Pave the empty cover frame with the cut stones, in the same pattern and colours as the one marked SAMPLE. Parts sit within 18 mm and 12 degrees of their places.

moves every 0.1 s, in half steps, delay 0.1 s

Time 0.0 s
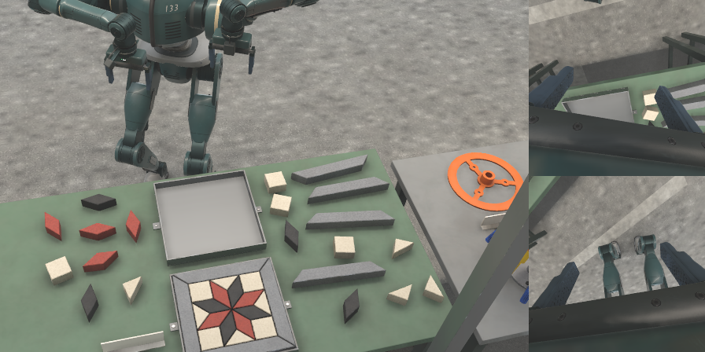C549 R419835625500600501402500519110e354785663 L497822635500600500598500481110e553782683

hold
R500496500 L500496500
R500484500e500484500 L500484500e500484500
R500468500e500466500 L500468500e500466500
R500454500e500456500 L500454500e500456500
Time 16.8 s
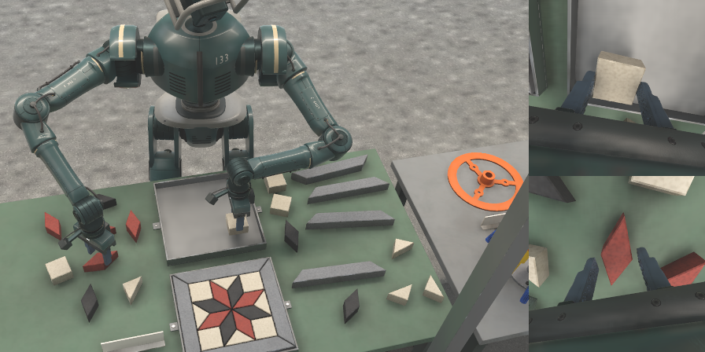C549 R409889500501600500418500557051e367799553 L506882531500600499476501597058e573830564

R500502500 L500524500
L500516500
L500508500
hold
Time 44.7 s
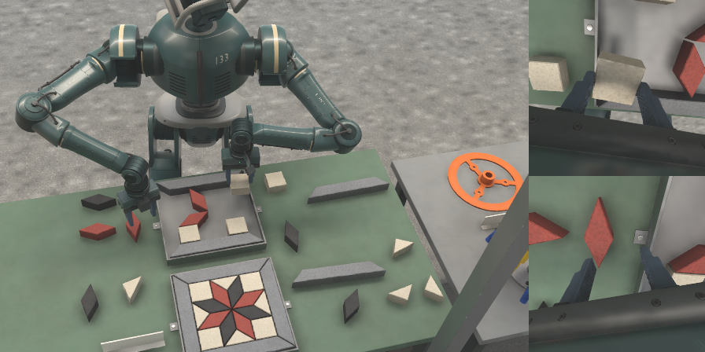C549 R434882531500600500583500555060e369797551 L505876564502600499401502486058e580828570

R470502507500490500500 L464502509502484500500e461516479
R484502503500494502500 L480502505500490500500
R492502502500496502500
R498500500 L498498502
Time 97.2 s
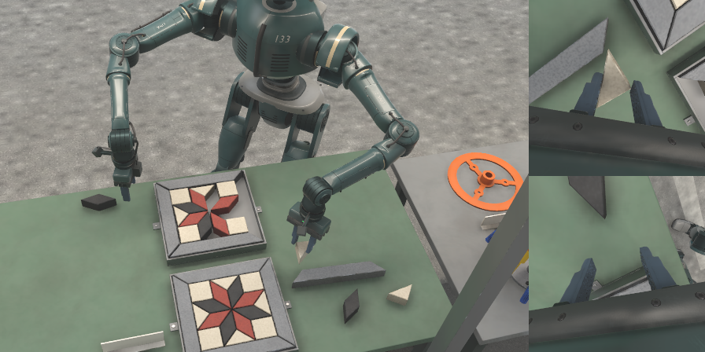C549 R422881555501600500509500600060e417804627 L549874504491599487420500560039e617813556

R462502497498508500500 L399500528500528500500
R464504497500508500500 L401500530500528502500
R460504497500510500500 L399502530500530502500
R462504497500510500500 L399502530500530500500
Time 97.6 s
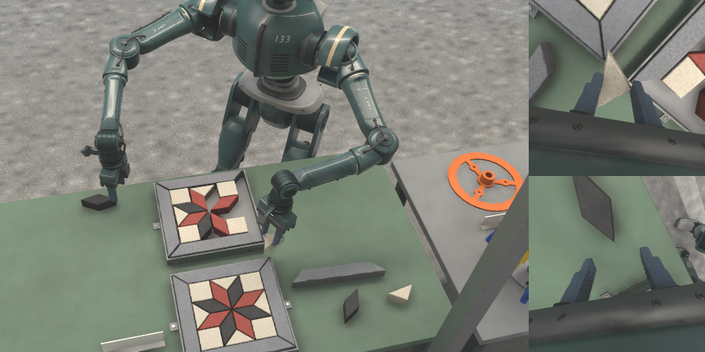C549 R415881554501600500515500599060e417805627 L529874510488599489433500574039e602816550

R462504499500508500500 L399500530500528500500
R462502499500508500500 L403500530500528500500
R464502497500510502500 L405502531500530500500
R468502497500510502500 L415502527498528502500
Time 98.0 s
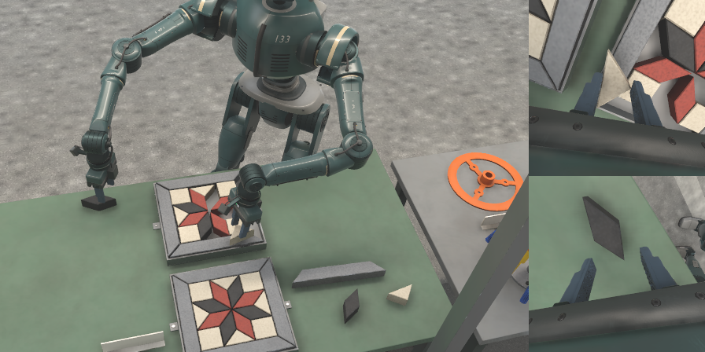C549 R405882554502600500523500597060e419807625 L504875518487599493454500589039e584818547

R472502497500508500500 L427500525498526502500
R478502499500506500500 L445498520500524500500
R486502499500504500500 L463498515500518500500
R492500500500504500500 L480500507500510500500
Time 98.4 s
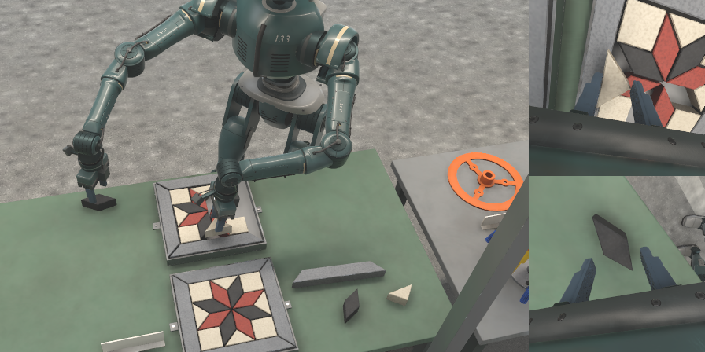C549 R400883553501600500529500596060e421808623 L490875523485599496472500596039e570819548

hold
L498500500
hold
hold
R498512500 L502506502
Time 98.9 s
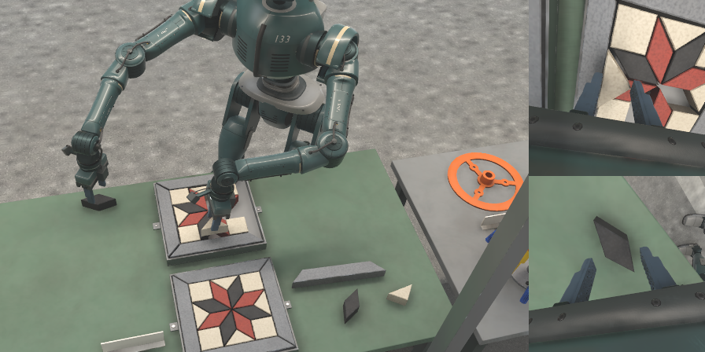C549 R399883553501600500530500595060e422809622 L488875523485599496475500597039e568819548

R500524500 L502512502500502502500
R502530500 L500518500
R500528498498500500491 L500522500500500500500
R500520500 L500526500
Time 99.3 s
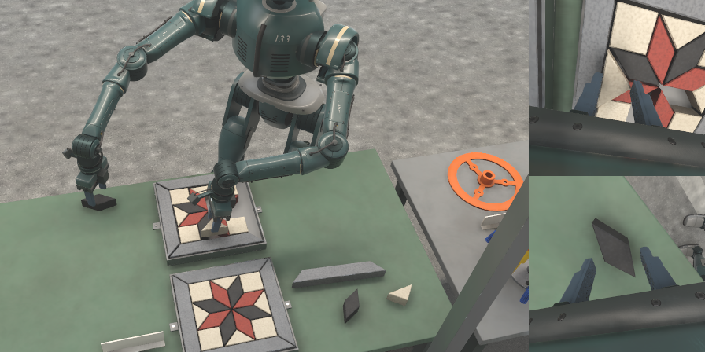C549 R399887553501600500530500595060e423811621 L488878523484599496476500597039e568820548

R500514500500500500468 L500530500
L498528502
L498520502
L500512500
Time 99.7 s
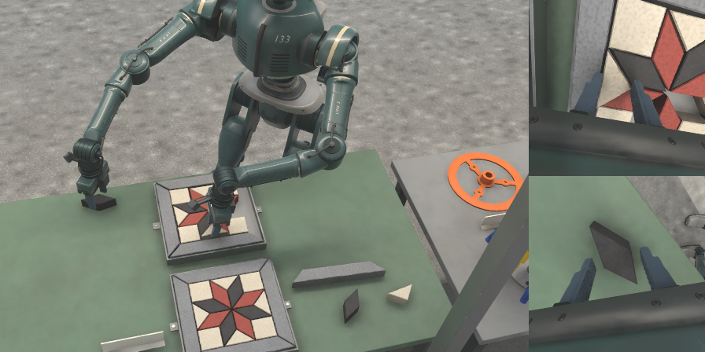C549 R399890553501600499530500595057e425813620 L488884523485599496475500597039e567823549

L502508500
R500500500 L500504500
L500502500500500500510
L500500500500500500507
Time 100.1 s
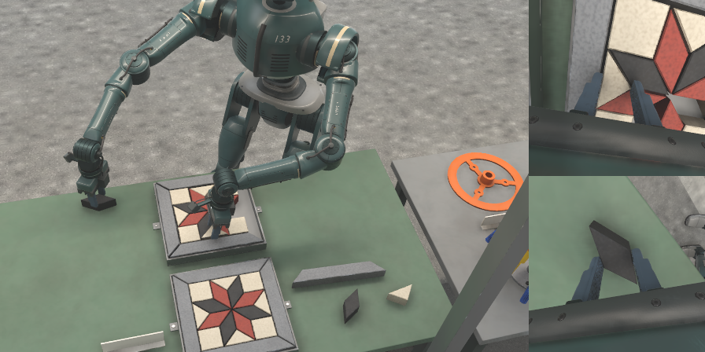C549 R399890553501600499530500595040e425813620 L488886524485599496475500597039e567824550

hold
hold
hold
hold
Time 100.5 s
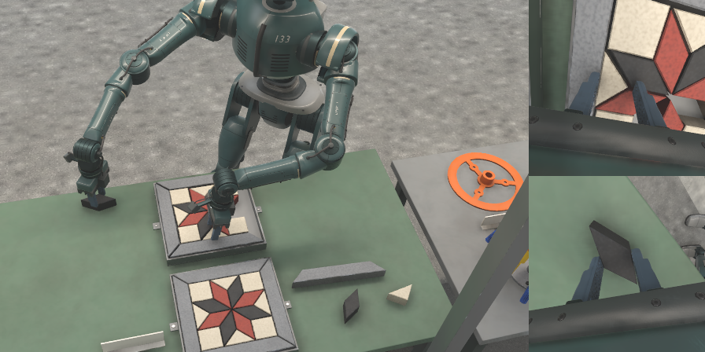C549 R399890553501600499530500595039e425813620 L488886524485599496475500597046e567824550

L500488500
L502476498500500500505
L512468490500492500500
L525468483500484500509
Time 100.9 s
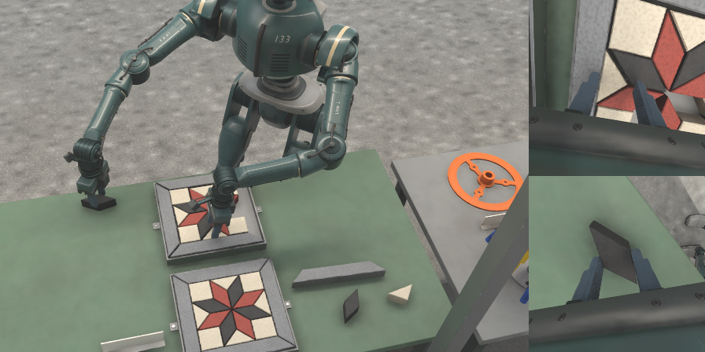C549 R399890553501600499530500595039e425813620 L488884523485599496475500597047e567822549

L543476472500478500500
L564484458500470500505
L580492449500466500500
L586500447500468500500
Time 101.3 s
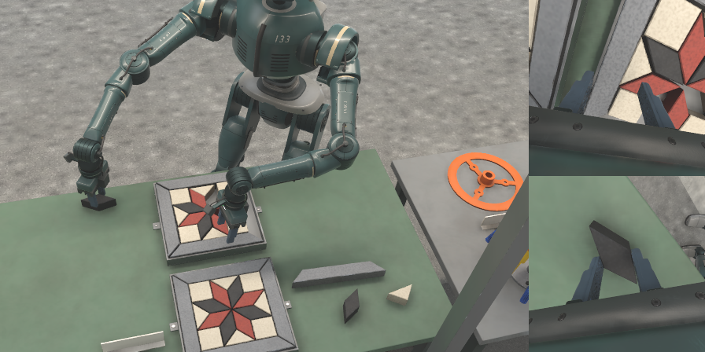C549 R399890553501600499530500595039e425813620 L499878516485599493456500590061e575820548

L590504445500468500500
L590504445500468500500
L592502445500468498500
L592502447502468498500
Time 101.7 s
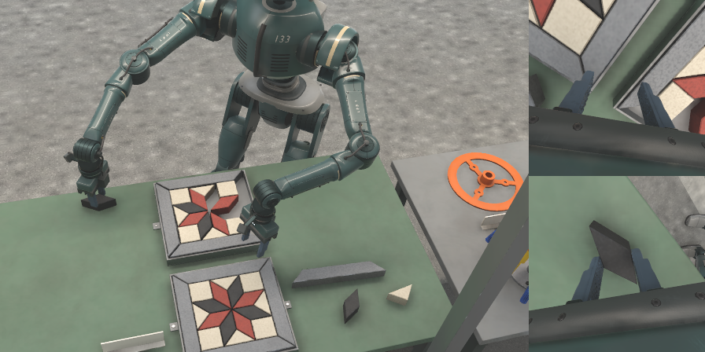C549 R399890553501600499530500595039e425813620 L517879505487599490438500578061e589819548

L594504445500468500500
L592504447500468500500
L594504447500468500500
L592504447500468500500
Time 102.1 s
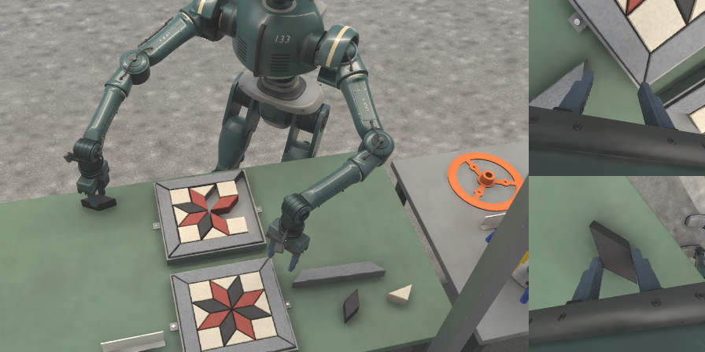C549 R399890553501600499530500595039e425813620 L540879492491599488419500558061e599818550

L596504447500468498500
L596504447500468498500
L592504449500468500500
L592504451498468500500
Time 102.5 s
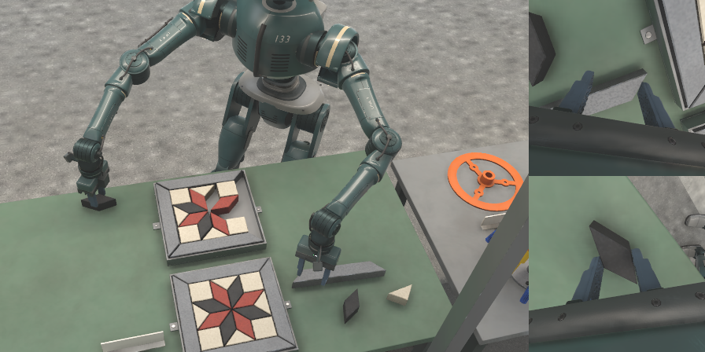C549 R399890553501600499530500595039e425813620 L561880481494599486407500536061e604817551

L592506453498468500500
L584504457500468500500
L567502464500470500500
L553502472500474498500
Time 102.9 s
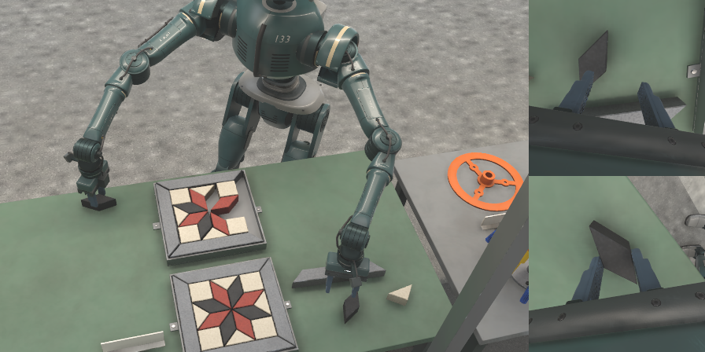C549 R399890553501600499530500595039e425813620 L580881471497599485401499512061e604816551

L537502483500482498500
L522502491498488500500
L510500494498494500500
hold
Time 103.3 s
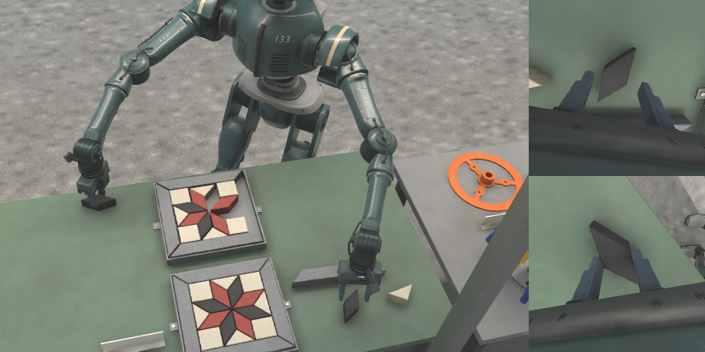C549 R399890553501600499530500595039e425813620 L587882468499599485400499500061e601816550

L498500500
hold
L500502500
L500512500
L500522500
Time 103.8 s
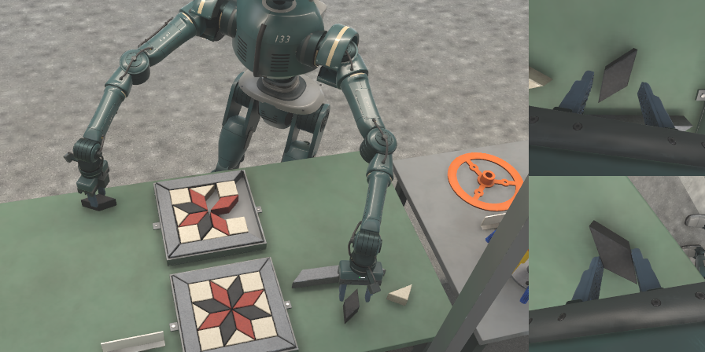C549 R399890553501600499530500595039e425813620 L587882468499599485400499500061e600816549

L500528500
L498528500500500500491
L498522500
L500514500
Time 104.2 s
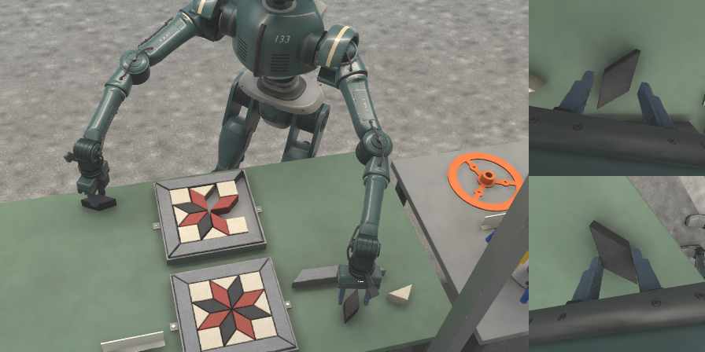C549 R399890553501600499530500595039e425813620 L587887468499599485400499500056e597818549

hold
L500502500
L500500500500500500477
hold
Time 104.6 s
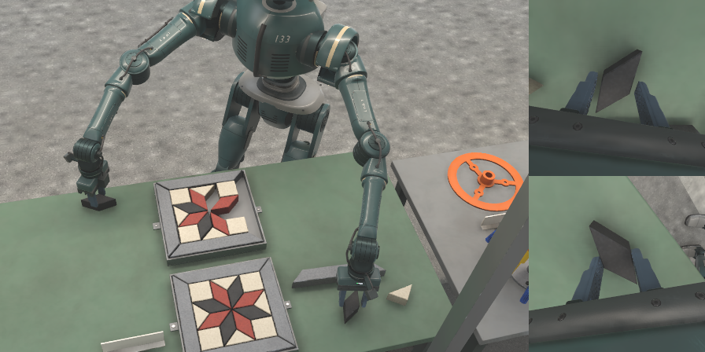C549 R399890553501600499530500595039e425813620 L587889468499599485400499500052e596819549

hold
hold
hold
hold
L500486500
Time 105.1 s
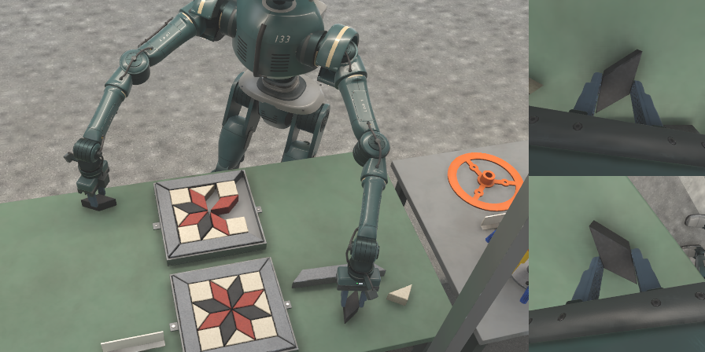C549 R399890553501600499530500595039e425813620 L587889468499599485400499500040e596819549

L500468500
L498450500
L494438504500502500500
L482444513500508500500
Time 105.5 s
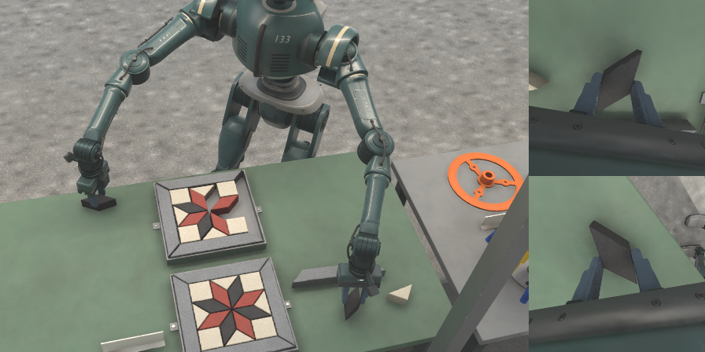C549 R399890553501600499530500595039e425813620 L587883468499599485400499500040e600816549

L469456523500518500500
L451472536500526500500
L434484550502530500500
L422494559502532500500
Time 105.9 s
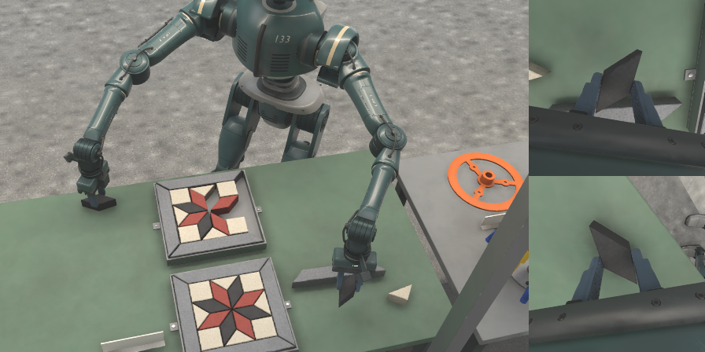C549 R399890553501600499530500595039e425813620 L580873473498599484401500512040e608813551

L418498563500532500500
L414500567500532502500e510496502
L414502567502532502500
L416500565502532500500
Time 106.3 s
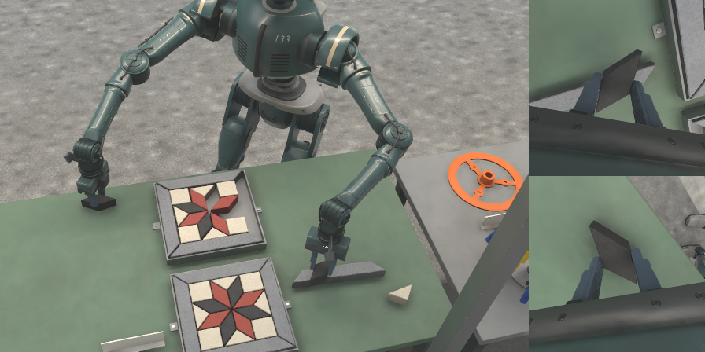C549 R399890553501600499530500595039e425813620 L562873486495599485407500536040e612813553

L413500569500532500500
L416500567500532500500
L416502567500532500500
L417502569500532500500
